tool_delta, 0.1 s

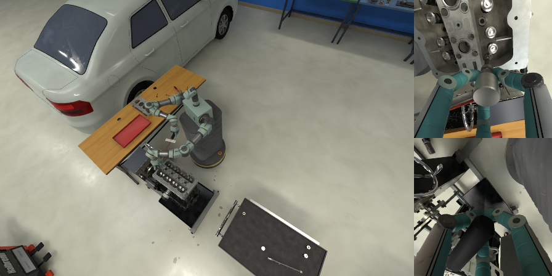R -484 1595 971, -15 98 -15, 96 11 -26, 4, tips 0 -11 147, 9 5 147, -8 5 147. L -593 1525 583, -3 99 -11, -26 -11 -96, 15, tips 0 24 146, 11 -4 146, -10 -3 145. Base. Camera 2515, -7 87 49, 100 9 0

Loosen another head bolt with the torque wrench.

R500500504500500500496t500503498i500500500m501497498 L500500503500500500512t500464476i474526473m527522474 B500500500
